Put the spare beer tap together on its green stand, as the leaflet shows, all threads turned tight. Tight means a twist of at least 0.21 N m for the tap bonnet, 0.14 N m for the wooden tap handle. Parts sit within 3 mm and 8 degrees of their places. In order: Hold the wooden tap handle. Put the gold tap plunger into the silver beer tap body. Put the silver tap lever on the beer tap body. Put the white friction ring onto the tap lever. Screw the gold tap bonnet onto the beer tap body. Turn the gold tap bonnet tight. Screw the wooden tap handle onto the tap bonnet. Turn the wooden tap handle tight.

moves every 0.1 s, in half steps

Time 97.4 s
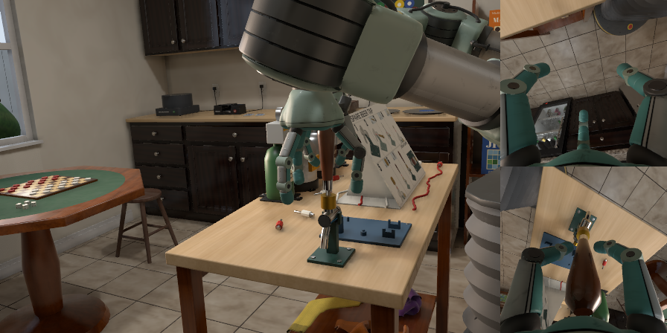C512 R537545477500600500412500548032t500476647i521512647m478512647e603483502 L523543419500600499597500475110t500563646i555468647m445468647e514489350

R504498500500446500500t500502499i497498499m503499499
R504498500500472500500t500506498i491495497m508495497
Rt500510495i487493493m512493493
Rt500513495i484491492m516491493
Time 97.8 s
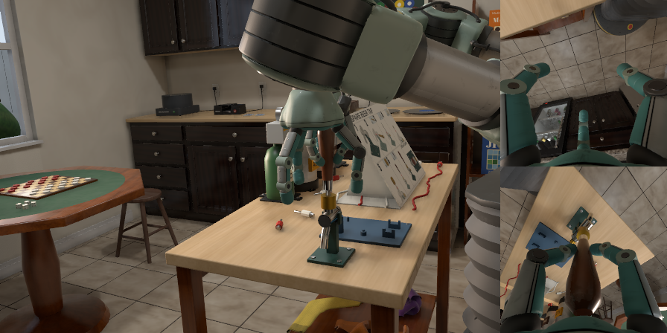C512 R537545477500600500405500532023t500480646i516509646m483510645e603483502 L523543419500600499597500475110t500563646i555468647m445468647e514489350

Rt500507497i490494495m510494496
Rm509495496
R504496500500514500500t500507497
R504496500500536500500
R504496500500568500500
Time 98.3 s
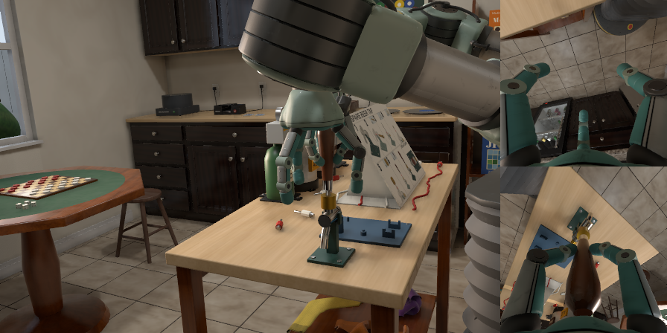C512 R537545477500600500409500541023t500480646i517509646m483510646e603483502 L523543419500600499597500475110t500563646i555468647m445468647e514489350

R504496500500600500500e495512502
R504496500500622500500
R504496500500634500500
R504496500500638500500
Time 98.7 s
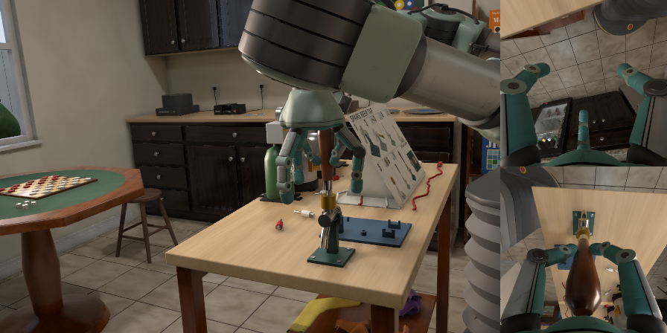C512 R537545477500600500453500588023t500480646i517509646m483510646e603484502 L523543419500600499597500475110t500563646i555468647m445468647e514489350

R504496500500640500500
R504498500500640500500
R504498500502640501500
R504496500502640501500i489496495m509493495
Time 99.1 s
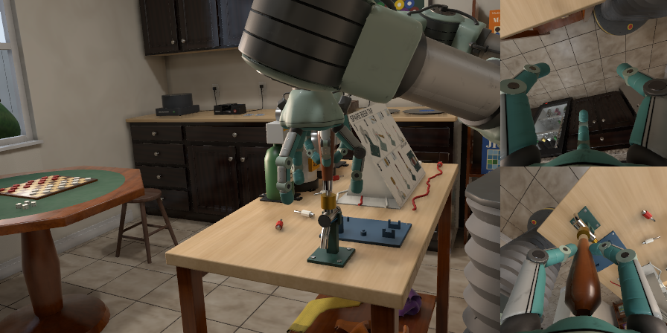C512 R537545477501600500528500596023t500480646i517509646m484510645e603484503 L523543419500600499597500475110t500563646i555468647m445468647e514489350

R504496500502640501500
R504496500499640502500
R504498500499640502500
R504498500499640502500
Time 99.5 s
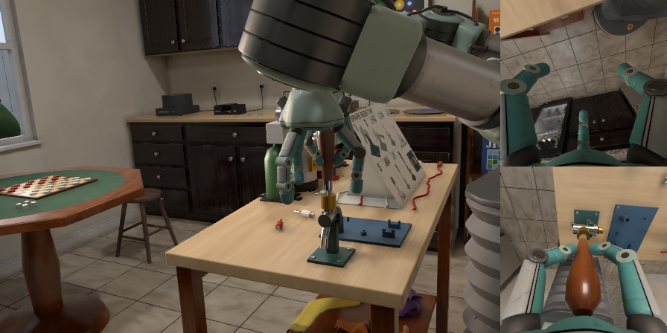C512 R537545477500600500587500549023t500480646i516509646m483510645e603485503 L523543419500600499597500475110t500563646i555468647m445468647e514489350

R504498500500640500500
R504496500500642500500
R503496499500642500500e492516499
R503496499500640500500
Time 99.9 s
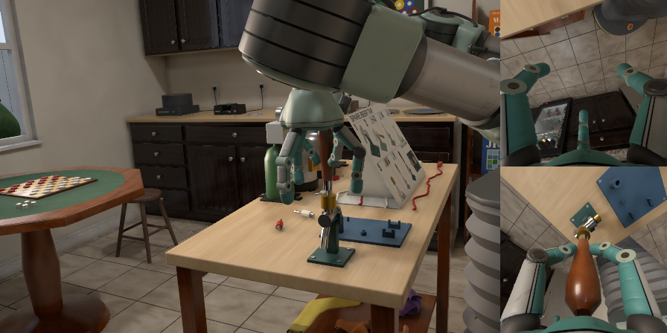C512 R537545477500600500596500474023t500480646i516509646m483510645e603486504 L523543419500600499597500475110t500563646i555468647m445468647e514489350

R504498500500640500500
R504496502500640500500
R504498500500640500500m509494496
R502496501500640500500
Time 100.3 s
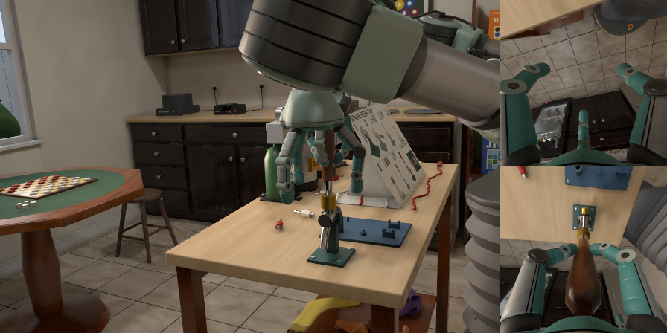C512 R537545477500600500551500414023t500480646i516509646m483510646e602488504 L523543419500600499597500475110t500563646i555468647m445468647e514489350

R504498500500640500500
R504498502500640500500
R504498500500640500500t500508497i488495494m510493495
R504496502500640500500t500507497i489496495m509493495
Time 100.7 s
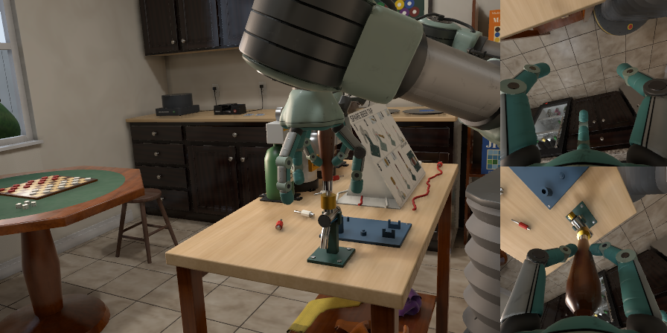C512 R537545477500600500476500403023t500481646i516509646m483510646e602489505 L523543419500600499597500475110t500563646i555468647m445468647e514489350

R504496500500642500500i488495494m510493495
R504498502500642500500i489496495m509493495
R504498502500642500500i488495494m510493495e493522501
R504498502500628500500t500504499i494497498m505496498
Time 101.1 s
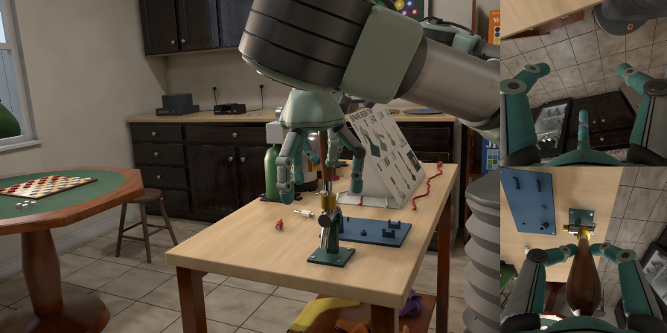C512 R537545477500600500415500448023t500481646i516509646m483510646e602491505 L523543419500600499597500475110t500563646i555468647m445468647e514489350

R504496502500604500500t500501500i499500500m500500501
R504496500500560500500t500498500i501501500m499501500
R504498500500506500500t500497500i502502500m497501500
R503498499500450500500t500496499i502502499m496502499
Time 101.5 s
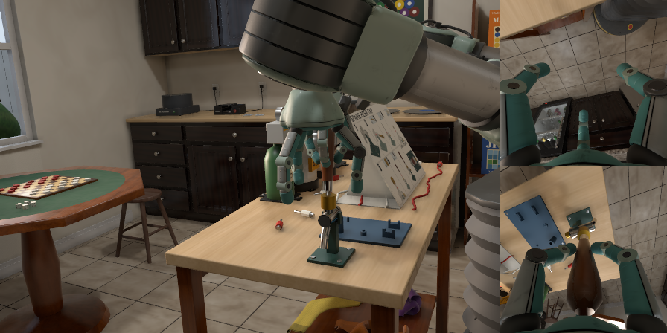C512 R537545477500600500403500476028t500478646i519511646m482511646e601493506 L523543419500600499597500475110t500563646i555468647m445468647e514489350

R503498499500404500500t500492500i507505500m493504500
R503496499500378500500m493503500
R505496498500366500500t500495501m495502501
R504494500499362502500t500497501m497501501
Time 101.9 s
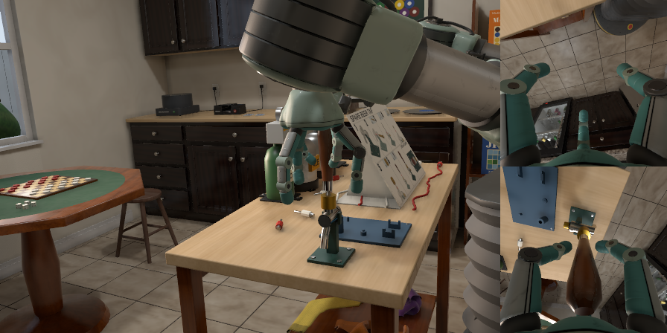C512 R537545477500600500437500423042t500471646i526515647m475515646e602491505 L523543419500600499597500475110t500563646i555468647m445468647e514489350

R504494500499360502500
R504494500499360502500
R504494500500360500500
R504494500500360500500
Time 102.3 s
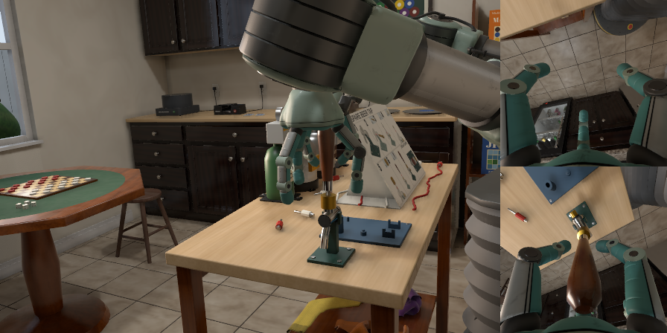C512 R537544477500600500509500400044t500470647i526515647m474515647e602488505 L523543419500600499597500475110t500563646i555468647m445468647e514489350

R503492499500358500500
R503494499500358500500
R503494499500360500500
R504494500499360502500
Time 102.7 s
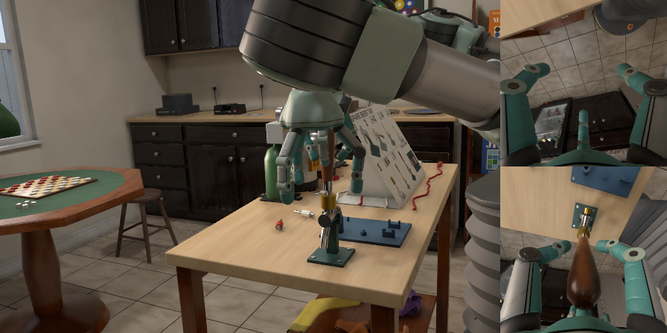C512 R537544477501600500577499436044t500470647i526515647m474515647e602486503 L523543419500600499597500475110t500563646i555468647m445468647e514489350

R504494502499360502500
R504494500499360502500
R504494500502360501500
R504494500502360501500
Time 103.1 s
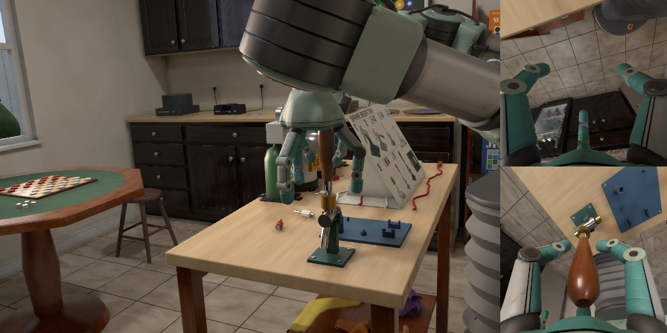C512 R537543477500600500600500508044t500470647i526515647m474515647e603484503 L523543419500600499597500475110t500563646i555468647m445468647e514489350

R504492500500360500500
R504492500500360500500
R504492500500360500500
R504494500500358500500
